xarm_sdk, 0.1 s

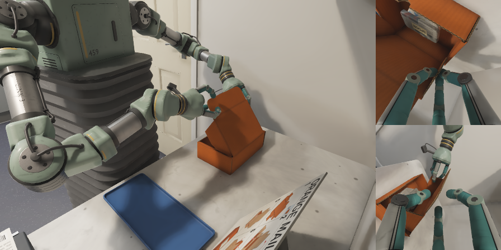R 424 133 227, 20 93 -31, 81 2 58, 38, tips 0 -27 147, 23 14 147, -23 14 147. L 481 331 134, 67 -40 -62, -34 58 -74, 0, tips 0 8 146, 8 -5 148, -6 -1 146. Base. Camera 725 -497 538, -46 74 -49, 85 52 -1
right.set_servo_cartesian([424.3, 133.3, 226.6, 117.7, -48.8, 146.6])
right.set_gripper_position(225)
right.move_thumb(0.0, -26.7, 146.9)
right.move_index(22.9, 13.7, 146.7)
right.move_middle(-23.3, 13.6, 146.6)
left.set_servo_cartesian([480.7, 330.5, 133.6, -129.9, 14.7, -132.9])
left.set_gripper_position(0)
left.move_thumb(0.0, 7.6, 145.9)
left.move_index(8.3, -5.1, 147.6)
left.move_middle(-6.3, -0.8, 145.7)
base.move(0.0, 0.0, 0.0)

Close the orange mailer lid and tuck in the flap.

right.set_servo_cartesian([424.5, 134.3, 225.9, 117.8, -48.9, 146.5])
right.move_thumb(0.0, -27.2, 147.0)
right.move_index(22.8, 13.7, 146.8)
right.move_middle(-23.4, 13.7, 146.6)
left.set_servo_cartesian([480.9, 330.6, 130.6, -130.3, 14.5, -133.1])
left.set_gripper_position(63)
left.move_thumb(0.0, -6.9, 137.8)
left.move_index(-14.7, 8.2, 131.5)
left.move_middle(14.2, 7.5, 131.4)
base.move(0.0, -0.1, 0.0)
